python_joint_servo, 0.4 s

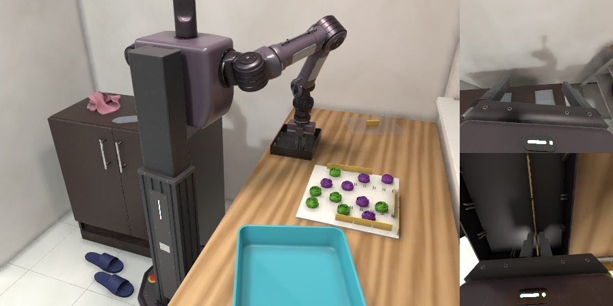R joints -66 146 23 105 -34 7 -37, 442 -270 29, 0 0 -100, 17 -99 0, 12. L joints 11 -1 7 119 39 -79 -50, 571 345 233, 73 18 -66, 8 -98 -18, 110. Torso joints 737. Base. Camera -956 -776 809, 75 46 -48, 51 -86 -2
right.servo_j([-1.152, 2.556, 0.395, 1.828, -0.598, 0.131, -0.641])
right.gripper.move(0.012)
left.servo_j([0.198, -0.021, 0.121, 2.083, 0.684, -1.379, -0.866])
left.gripper.move(0.110)
torso.move(0.737)
base.move(0.000, 0.000, 0.000)

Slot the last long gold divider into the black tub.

right.servo_j([-1.125, 2.513, 0.431, 1.853, -0.656, 0.130, -0.660])
right.gripper.move(0.015)
left.servo_j([0.195, -0.024, 0.122, 2.085, 0.683, -1.376, -0.867])
torso.move(0.738)
